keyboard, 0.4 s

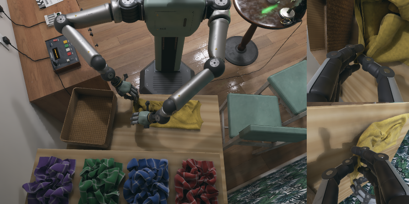R -139 1157 495, 53 81 -26, 84 -54 6, 0, tips 0 -7 145, 23 -4 145, 0 10 149, -23 1 147. L -140 1167 363, -68 72 15, 73 69 3, 0, tips 0 8 145, 23 3 145, 0 -9 149, -23 -1 145. Base. Camera 2008, -2 93 38, 100 3 0

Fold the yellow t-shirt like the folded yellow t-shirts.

R> a4 f7 L> a4 f7 s1
